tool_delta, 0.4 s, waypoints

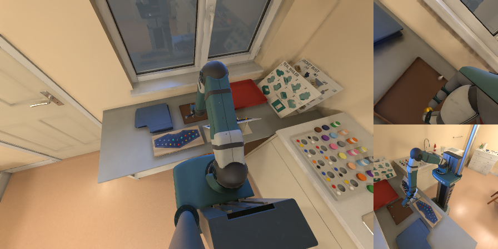R 50 853 591, 0 100 1, -16 -1 99, 2, tips 16 33 125, 16 57 126, 7 44 67. Base. Camera 933, 0 86 51, 100 0 0

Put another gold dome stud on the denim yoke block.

R626422499501500469498t501506498i501494498m500499500 B500500500
